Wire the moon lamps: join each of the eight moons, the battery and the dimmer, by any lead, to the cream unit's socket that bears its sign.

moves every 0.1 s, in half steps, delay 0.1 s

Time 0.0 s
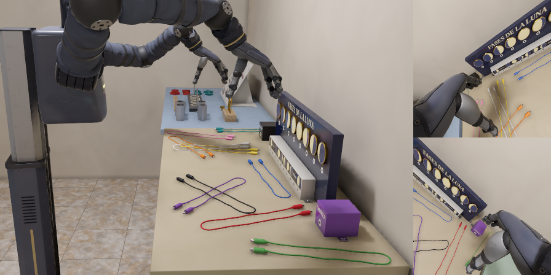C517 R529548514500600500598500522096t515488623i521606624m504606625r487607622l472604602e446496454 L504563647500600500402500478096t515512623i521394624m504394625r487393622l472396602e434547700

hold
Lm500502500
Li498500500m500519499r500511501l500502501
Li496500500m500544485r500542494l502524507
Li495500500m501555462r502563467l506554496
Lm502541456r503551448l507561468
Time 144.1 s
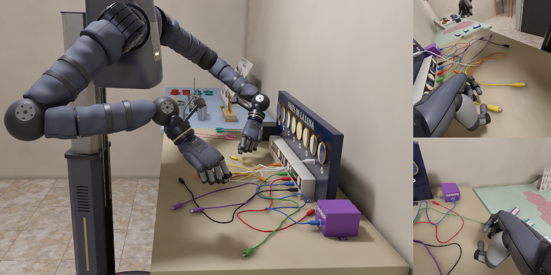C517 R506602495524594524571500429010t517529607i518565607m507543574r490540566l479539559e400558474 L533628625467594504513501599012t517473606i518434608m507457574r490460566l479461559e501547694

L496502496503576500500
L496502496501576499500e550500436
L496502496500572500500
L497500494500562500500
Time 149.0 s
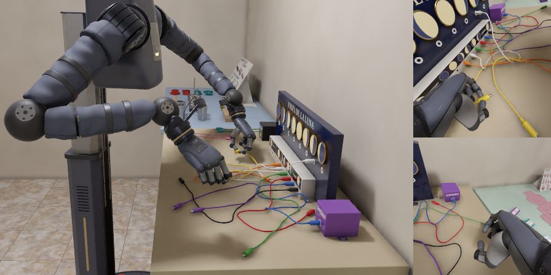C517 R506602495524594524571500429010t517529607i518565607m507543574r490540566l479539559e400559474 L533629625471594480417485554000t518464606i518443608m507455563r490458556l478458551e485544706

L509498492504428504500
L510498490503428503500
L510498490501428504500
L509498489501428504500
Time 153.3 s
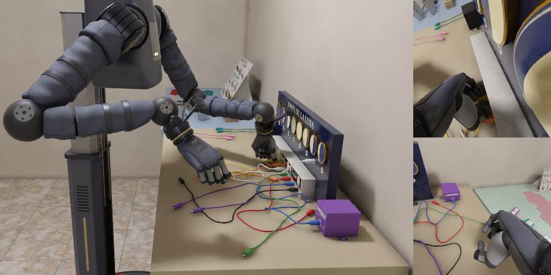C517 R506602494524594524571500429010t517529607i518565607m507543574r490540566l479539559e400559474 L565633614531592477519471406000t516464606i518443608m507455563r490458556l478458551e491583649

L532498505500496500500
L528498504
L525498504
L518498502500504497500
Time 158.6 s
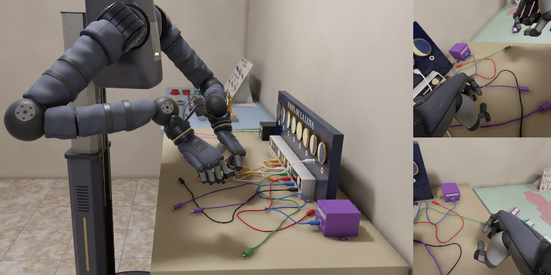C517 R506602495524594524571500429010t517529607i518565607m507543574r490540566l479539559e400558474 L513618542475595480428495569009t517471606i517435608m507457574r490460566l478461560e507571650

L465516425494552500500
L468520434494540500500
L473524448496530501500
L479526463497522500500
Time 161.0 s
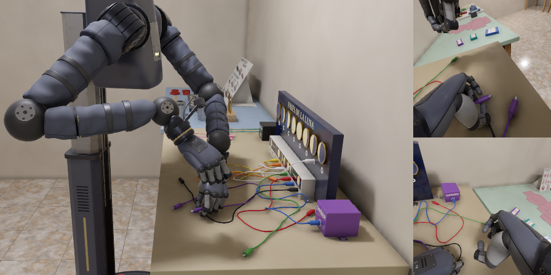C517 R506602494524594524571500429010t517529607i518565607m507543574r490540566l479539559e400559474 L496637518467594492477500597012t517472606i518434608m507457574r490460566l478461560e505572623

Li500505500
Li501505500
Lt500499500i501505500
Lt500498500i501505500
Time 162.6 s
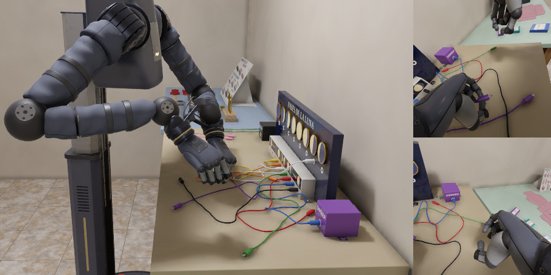C517 R506602495524594524571500429010t517529607i518565607m507543574r490540566l479539559e400558474 L507622542475594477427497568000t517465606i519444607m507457566r490459558l479460553e498578649

L534490583504428502500e439522543
L533492582503430503500e445518532
L532496580503430503500m500499499r500499499l500499499e446518521
L529500577504430504500e447518511
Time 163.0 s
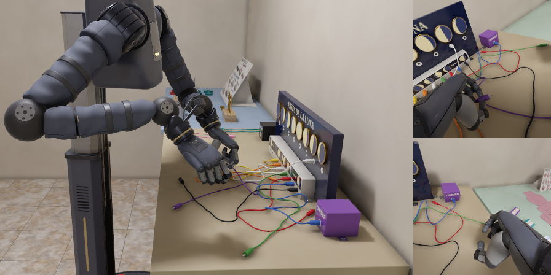C517 R506602495524594524571500429010t517529607i518565607m507543574r490540566l479539559e400558474 L515619561488594468402495521000t517464606i519444607m507457563r490459557l478459552e484583660

L530502576503430506500e452516501
L530502576501428504500m500499500r499499499e456514497
L530504576501428504500e462514492
L530506573501430504500e467512485
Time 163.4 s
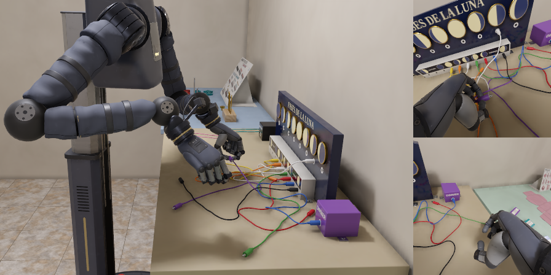C517 R506602494524594524571500429010t517529607i518565607m507543574r490540566l479539559e400558474 L522619578503594466406491468000t517464606i519444607m507455563r490458556l478458551e474587662

L530510576501430504500e471512484
L532512577498428504500e477510481
L533516579498428504500
L534518580498430504500
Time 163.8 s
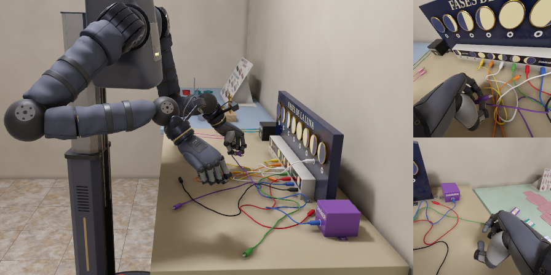C517 R506602494524594524571500429010t517529607i518565607m507543574r490540566l479539559e400559474 L530620595518594471437488424000t517464606i519444607m507455563r490457556l478458551e467589659

L536520585500432503500
L537520586499436501500e500504486
L537522578499446501500e509500492
L538522566499454501500e513500488
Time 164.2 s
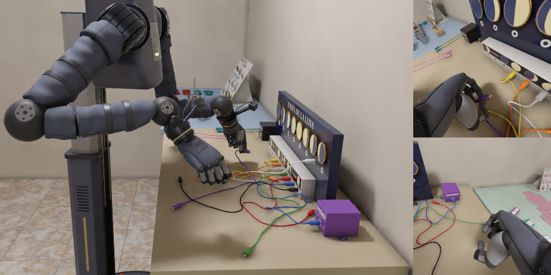C517 R506602494524594524571500429010t517529607i518565607m507543574r490540566l479539559e400559474 L538625614528594481481486403000t517464606i519444607m507455563r490457556l478458551e465591655

L538522552499464501500
L536520538500474500500
L532518522500484500500
L525514509500492500500
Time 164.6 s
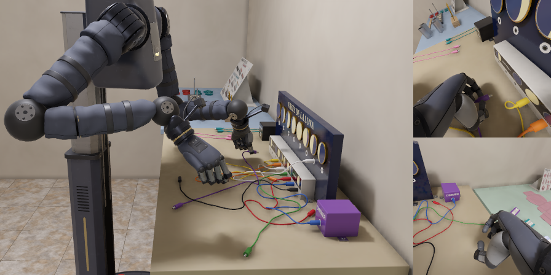C517 R506602495524594524571500429010t517529607i518565607m507543574r490540566l479539559e400559474 L546630625531594487506485401000t517464606i519444607m507455563r490457556l478458551e468591652

L514508503
L506502500
hold
hold
L510506502500498497500
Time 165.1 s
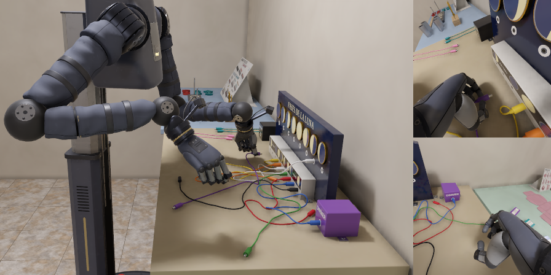C517 R506602495524594524571500429010t517529607i518565607m507543574r490540566l479539559e400559474 L549631625532594488508485402000t517464606i519444607m507455563r490457556l478458551e470590651

L521510502
L530512502500496497500
L534510501500496494500
L534506501
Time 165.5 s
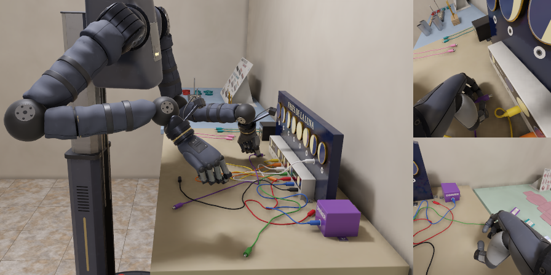C517 R506602495524594524571500429010t517529607i518565607m507543574r490540566l479539559e400559474 L553633626533594489510484402000t517464606i519444607m507455563r490457556l478458551e472590649

L530504502500498497500
L524502502500498500500
L518500502
L516498502e516494502
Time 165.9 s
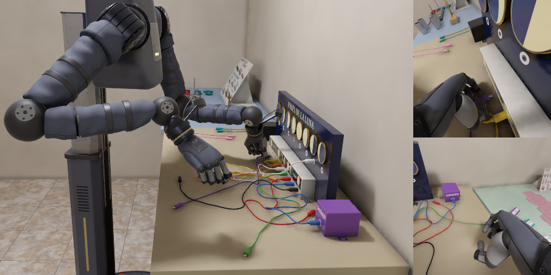C517 R506602495524594524571500429010t517529607i518565607m507543574r490540566l479539559e400559474 L560634626535593489511484402000t517464606i519444607m507455563r490457556l478458551e477589647

L511500500e513494505
L511500500500498500500
L511500500500496500500
L514498500500494500500
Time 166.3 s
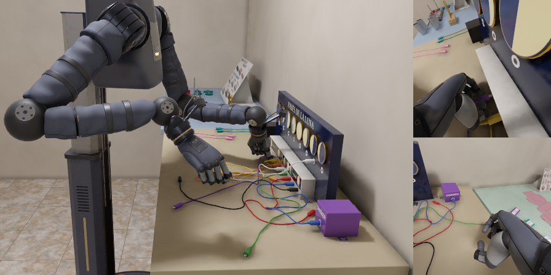C517 R506602495524594524571500429010t517529607i518565607m507543574r490540566l479539559e400558474 L563634626535593490512484402000t517464606i519444607m507455563r490457556l478458551e480588647

L518498499500492500500
L523500501499490501500
L525498501499490501500i506523482
L528498501500494500500
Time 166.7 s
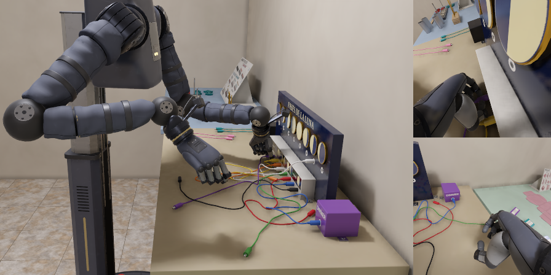C517 R506602495524594524571500429010t517529607i518565607m507543574r490540566l479539559e400558474 L564634626535593492518484403000t516464605i519444607m507455563r490457556l478458551e483587644

L528498501
L528496501
hold
L521498499499504499500
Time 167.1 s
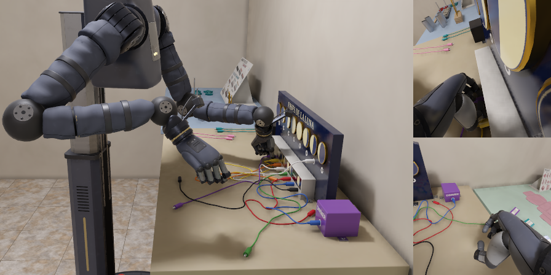C517 R505602495525594524571500429010t517529607i518565607m507543574r490540566l479539559e400558474 L566634626535594493521485403000t513463605i519444607m507455563r490457556l478458551e485586642

L516498499500506497500
L510498499500508497500
L507498499499508499500
L507498499
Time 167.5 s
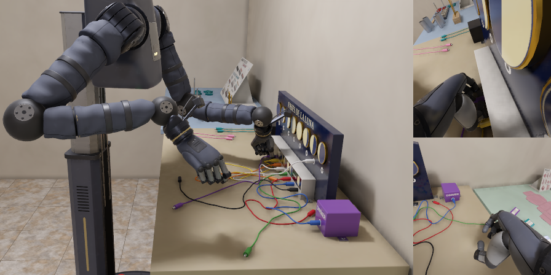C517 R506602495524594524571500429010t517529607i518565607m507543574r490540566l479539559e400558474 L566634626536593492518485403000t514464605i519444607m507455563r490457556l478458551e483587644

hold
L509498497500502500500
hold
L503502500500500500500
hold
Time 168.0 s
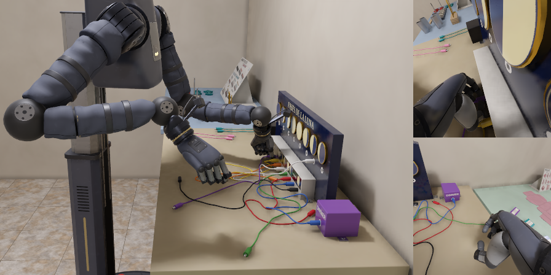C517 R506602495524594524571500429010t517529607i518565607m507543574r490540566l479539559e400558474 L566634626536593491516484403000t515464605i519444607m507455563r490457556l478458551e483587644

hold
L503500500
L501500501500500500500
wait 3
L500500500
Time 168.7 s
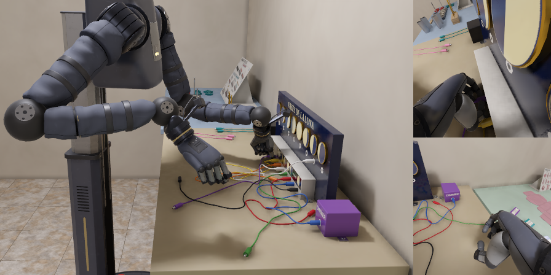C517 R506602494524594524571500429010t517529607i518565607m507543574r490540566l479539559e400558474 L565634626536593491517484403000t515464605i519444607m507455563r490457556l478458551e482587644

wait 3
Lt505477484i505523483
L503500500t503486493i503514492
L507498499500502500500t500499499i500502499
L509498497t501502500i500499500
Lt501503500i500499499
Lt501504500i500498499
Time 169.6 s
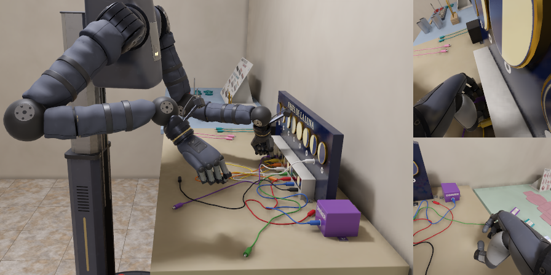C517 R506602495524594524571500429010t517529607i518565607m507543574r490540566l479539559e400558474 L566634626536593491516484403002t514465605i518441608m507455563r490457556l478458551e483587644

Lt500506501i499494499m500501502r500501502l500501501
Lt501507502i499494500m500501506r500501504l500501504
Lt502508502l500501503
Lt503507501i500499500m500500506r500501506l501501505
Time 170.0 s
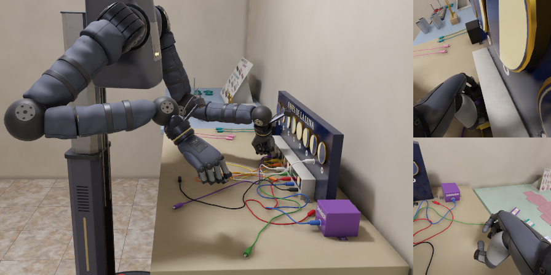C517 R506602495524594524571500429010t517529607i518565607m507543574r490540566l479539559e400558474 L567634627536593491516484403008t516469605i518436608m507456567r490458559l478459553e483587644

Lt503507501m500500505r500500504
L497498494t502506502m500500505r500500503l500500503
L492488497501500501500r500500502l500500502
L482474501t500500501r500500502
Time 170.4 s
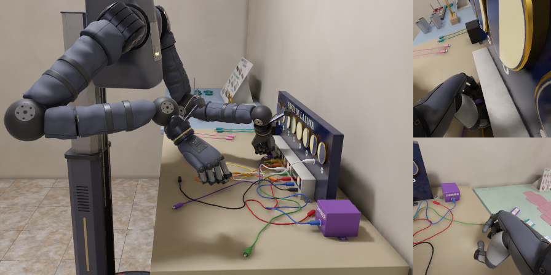C517 R506602494524594524571500429010t517529607i518565607m507543574r490540566l479539559e400558474 L566633626536593490516484403015t519476607i518435607m507456573r490459563l478460557e483587644

L467462503501502501500t499495499l501500501
L452458507501506501500r500501501l501500501
L436462516503508500500t499496499r500501501
L430470536504510499500e444506561
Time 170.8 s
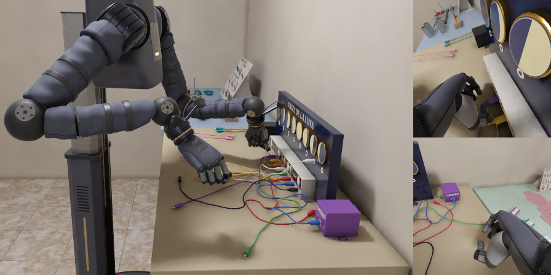C517 R506602494524594524571500429010t517529607i518565607m507543574r490540566l479539559e400558474 L558625627535593490513485402012t518472606i518435607m507456574r490459565l479460559e478588647

L437484565506514500500l500501501
L448494588506516500500
L456500596506516500500
L459502596506518500500e438468597
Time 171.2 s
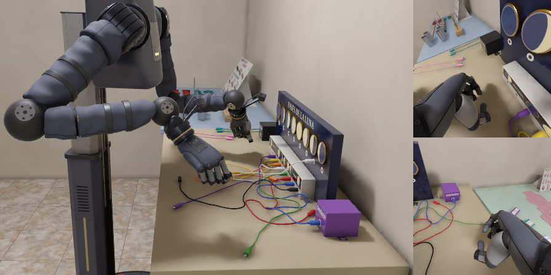C517 R506602495524594524571500429010t517529607i518565607m507543574r490540566l479539559e400558474 L544622642534593490502489401010t518471606i518435607m507456574r490460566l478461560e465588663

L460500595507518499500e439456599
L459500596507518499500e436446593
L459502596507518499500e435436589
L459502596507516499500e438426586
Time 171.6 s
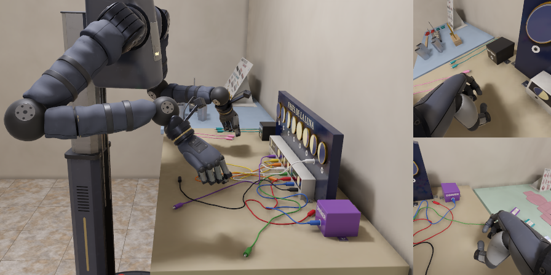C517 R506602494524594524571500429010t517529607i518565607m507543574r490540566l479539559e400558474 L535622663533594490488494401010t518471606i518435607m507456574r490460566l478461560e450579684

L460500595507516499500
L462502591504514499500
L466504584504512499500
L471510571504510499500e469434540
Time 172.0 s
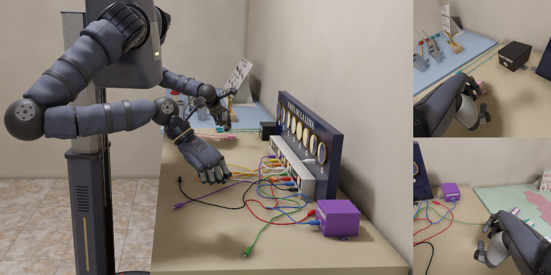C517 R506602495524594524571500429010t517529607i518565607m507543574r490540566l479539559e400558474 L526623684533594490477498403010t518471606i518435607m507456574r490460566l478461560e437562702

L480518557503506500500e482452528
L489524541503504500500
L497526520
L500522506
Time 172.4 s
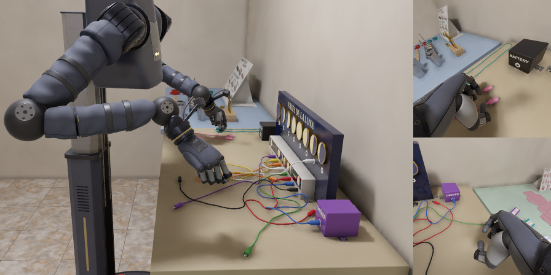C517 R506602495524594524571500429010t517529607i518565607m507543574r490540566l479539559e400558474 L523627695533594490472500404010t518471606i518435607m507456574r490460566l478461560e433551708

hold
hold
hold
L507508496
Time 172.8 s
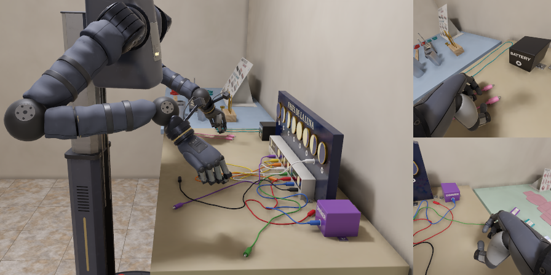C517 R506602495524594524571500429010t517529607i518565607m507543574r490540566l479539559e400558474 L523629695533594491472500404010t518471606i518435607m507456574r490460566l478461560e432552707

L516516493
L519522491
L517526489
L512524492497498500500
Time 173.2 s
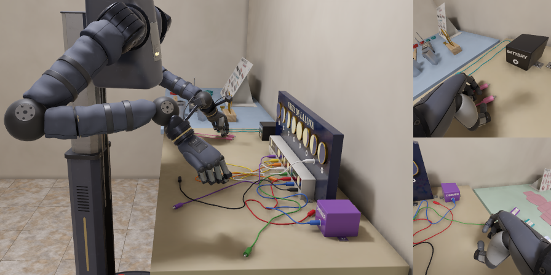C517 R506602495524594524571500429010t517529607i518565607m507543574r490540566l479539559e400558474 L526633694533594491472500404010t518471606i518435607m507456574r490460566l478461560e434557705

L507520496
L504516499500500500500
L503510500
hold
